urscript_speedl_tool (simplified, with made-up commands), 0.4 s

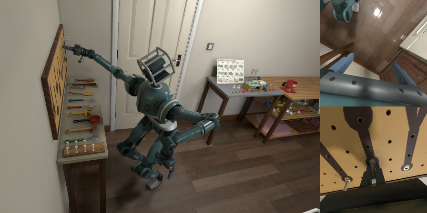R -678 549 1521, -91 -25 -32, 33 0 -94, 11. L 154 903 728, 0 100 0, 65 0 -76, 110. Base. Camera 961, 8 54 84, 99 -15 0

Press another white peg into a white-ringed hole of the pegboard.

right: speedl(in_tool([-0.013, 0.000, -0.027, 0.00, 0.00, 0.00]), a=5)
right: rq_move(255)
left: speedl(in_tool([0.000, 0.000, 0.000, 0.00, 0.00, 0.00]), a=5)
left: rq_move(0)
set_base([0.001, -0.001, 0.004])
